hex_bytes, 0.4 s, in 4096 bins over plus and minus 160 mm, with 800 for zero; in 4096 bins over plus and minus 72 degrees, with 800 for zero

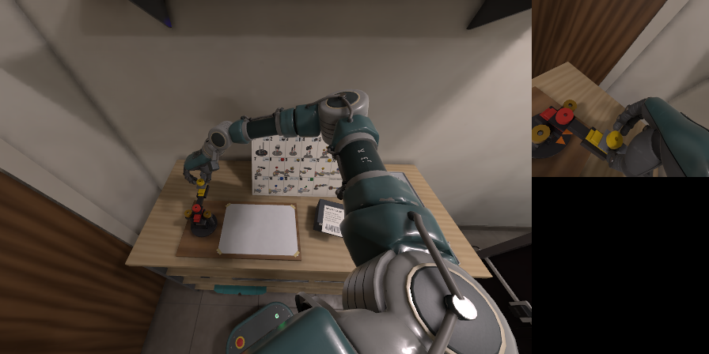R -241 509 411, -7 100 0, -100 -7 -3, 30, tips 15 24 124, 24 69 125, 7 69 125, -10 40 65, -21 39 59. Base. Head -29 50. Camera 694, 0 77 64, 100 0 0

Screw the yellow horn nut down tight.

80180C81584083D3F2AFF8008008008008008008008008008017FC80F800800800800800800800800
